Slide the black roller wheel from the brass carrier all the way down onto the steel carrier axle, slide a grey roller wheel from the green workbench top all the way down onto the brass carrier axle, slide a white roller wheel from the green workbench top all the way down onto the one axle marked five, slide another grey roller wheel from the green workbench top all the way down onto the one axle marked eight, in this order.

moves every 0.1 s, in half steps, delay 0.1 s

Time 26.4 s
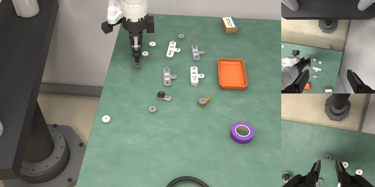C548 R490669444500600500496500600037e417566463 L470603486500600500496500600085e411547532

hold
hold
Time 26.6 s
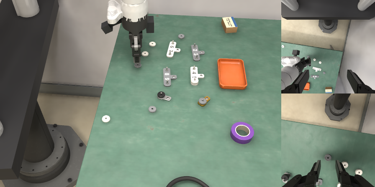C548 R490669444500600500496500600037e417566463 L470603486500600500496500600085e411547532

R502510500
R502522500
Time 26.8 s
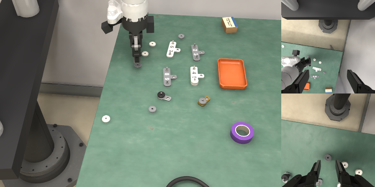C548 R491669444500600500496500600037e418566463 L470603486500600500496500600085e411547532

R500530498
R500530498
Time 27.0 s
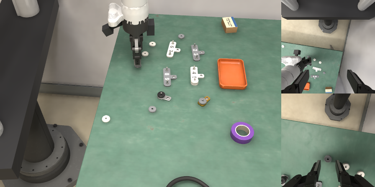C548 R491673444500600500496500600037e419568464 L470603486500600500496500600085e411547532

R500524500
R500516500
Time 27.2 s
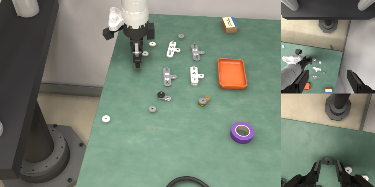C548 R490676444500600500496500600037e420569465 L470603486500600500496500600085e411547532

R500510500
hold
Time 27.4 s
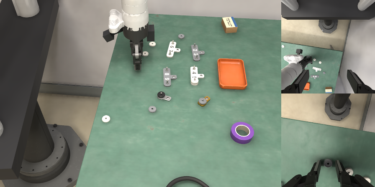C548 R491677443500600500496500600037e420569465 L470603486500600500496500600085e411547532

R500502502
R500500500500500500478
R500500500
